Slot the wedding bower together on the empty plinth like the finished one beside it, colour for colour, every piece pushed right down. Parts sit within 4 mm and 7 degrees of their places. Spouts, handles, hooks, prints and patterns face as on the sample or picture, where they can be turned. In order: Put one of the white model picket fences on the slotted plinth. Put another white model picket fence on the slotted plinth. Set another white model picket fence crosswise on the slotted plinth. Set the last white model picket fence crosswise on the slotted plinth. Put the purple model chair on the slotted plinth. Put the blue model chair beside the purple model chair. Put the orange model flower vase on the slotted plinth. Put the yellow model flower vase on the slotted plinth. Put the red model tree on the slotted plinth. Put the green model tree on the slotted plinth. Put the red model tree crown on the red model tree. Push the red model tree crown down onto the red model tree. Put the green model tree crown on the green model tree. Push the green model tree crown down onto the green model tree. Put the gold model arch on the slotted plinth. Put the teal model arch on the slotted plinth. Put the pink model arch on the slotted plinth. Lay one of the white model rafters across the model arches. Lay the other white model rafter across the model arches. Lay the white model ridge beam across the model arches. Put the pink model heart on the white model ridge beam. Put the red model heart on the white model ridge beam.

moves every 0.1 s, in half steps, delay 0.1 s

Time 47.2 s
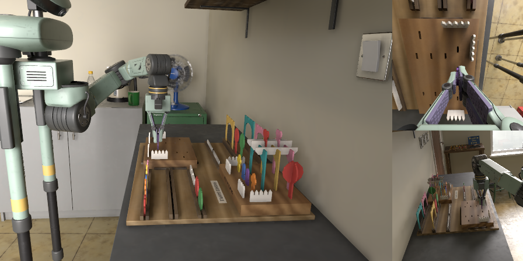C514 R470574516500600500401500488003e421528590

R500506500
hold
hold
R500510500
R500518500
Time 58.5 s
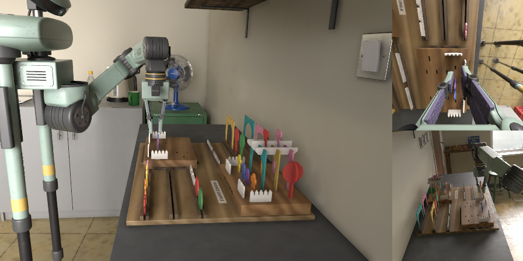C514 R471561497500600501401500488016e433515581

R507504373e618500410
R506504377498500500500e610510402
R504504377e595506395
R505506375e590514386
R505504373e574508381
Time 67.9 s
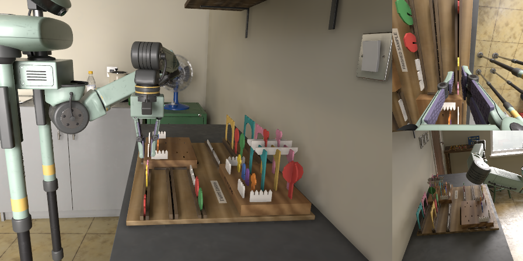C514 R471567453500600501401500488016e473518542

R500556494
R500546500
R500534500
R500518502
hold
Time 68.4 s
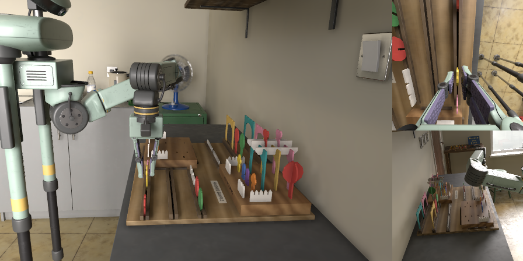C514 R471579451500600500401500488016e476522541

hold
hold
R500500500500500500484
hold
hold
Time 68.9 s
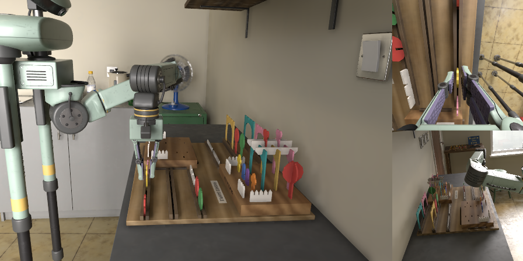C514 R471580451500600500401500488014e476523541

hold
hold
hold
hold
hold
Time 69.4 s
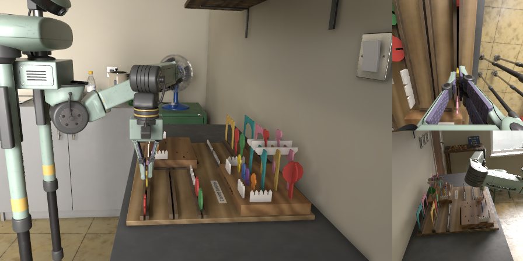C514 R471580451500600500401500488003e476523541

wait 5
R500498500
R500486500
R500464500
R500442504
R501424512
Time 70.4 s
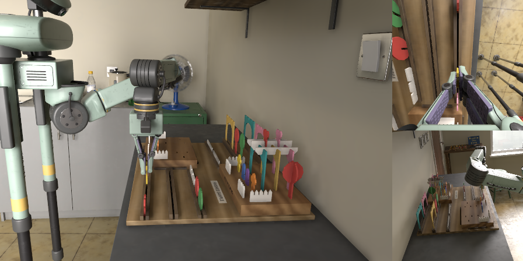C514 R471574451500600500401500488003e475521541

R500424536
R499432570
R497454598
R496476619
R494490625
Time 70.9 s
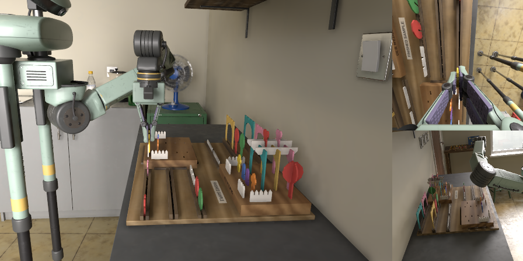C514 R470558468501600499401500488003e467518553

R495496631e415528604
R495498629e387504600
R495498627e380506588
R495496629e371506577
R497496629e364498561
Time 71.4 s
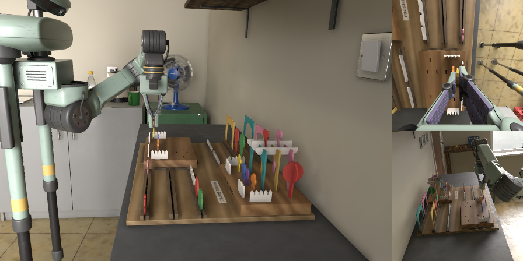C514 R469556501500600499401500488003e442524580

R497500627e359490546
R496508619e368490529
R497524606e387500520
R496538586e419518516
R496550560e438512508
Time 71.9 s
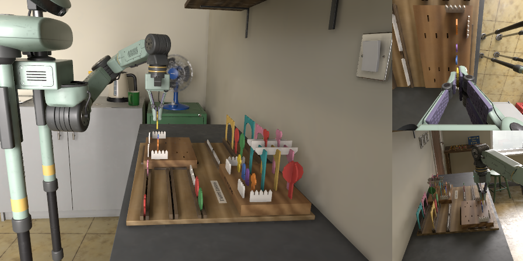C514 R468559532500600499401500488003e407524592

R500554532e460504503
R501546512
R500534502
R500520500
R500508500
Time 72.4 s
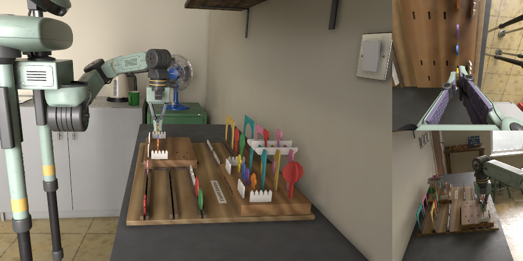C514 R468571539500600500401500488003e398527593

hold
hold
R500504500
R500510500
R500512500
R500510500
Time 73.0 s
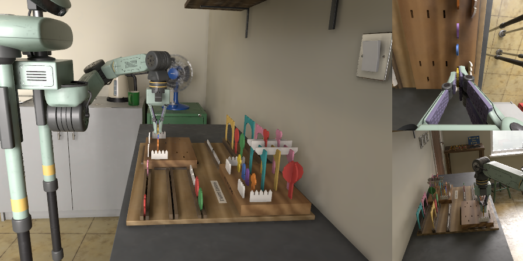C514 R468572539500600500401500488003e398528594

R500508500
R500510500
hold
hold
hold
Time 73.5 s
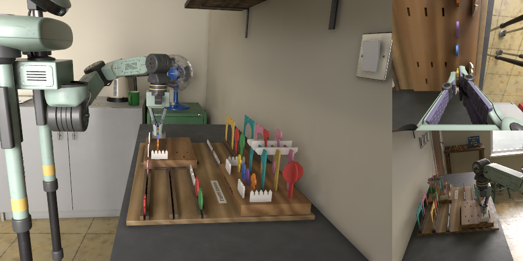C514 R468574539500600500401500488003e398529594

R500510500
R500518500
R500522500
R500520500
R500514500
hold
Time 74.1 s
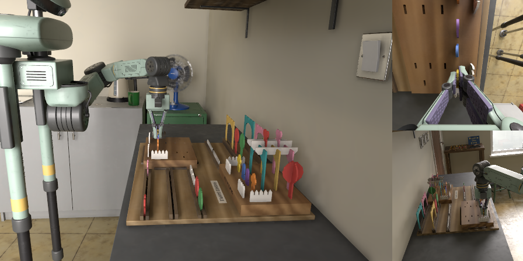C514 R468577539500600500401500488003e398531594

hold
R500510500500500500510
R500508500
R500500500
R500492500
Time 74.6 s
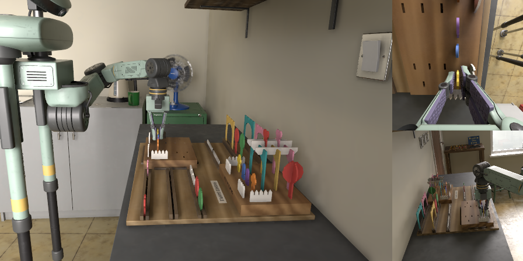C514 R468578539500600500401500488016e398531594

R500492500
R500490500
R500468500
R502444500
R512432497
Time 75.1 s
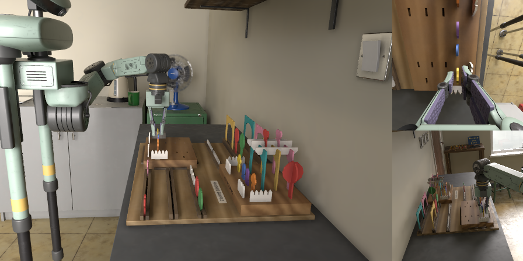C514 R468572539500600500401500488016e398529594

R528436494
R565450484
R603466475
R618482470e610462464
R620488470
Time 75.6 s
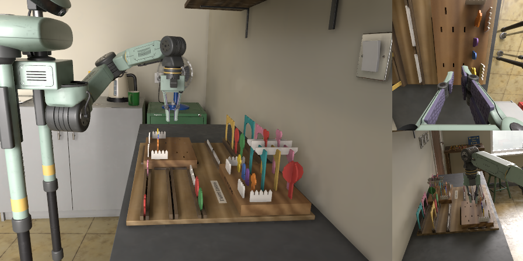C514 R484559535500600500401500488016e412520589

R624490469
R622492470
R622492470
R622492470
R618498470
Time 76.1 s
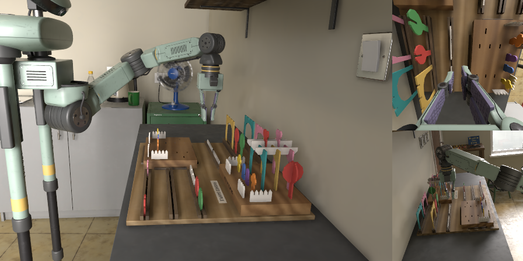C514 R517555527499600500401499488016e441515576

R614504472
R589520478
R553538486
R526554496
R508560499
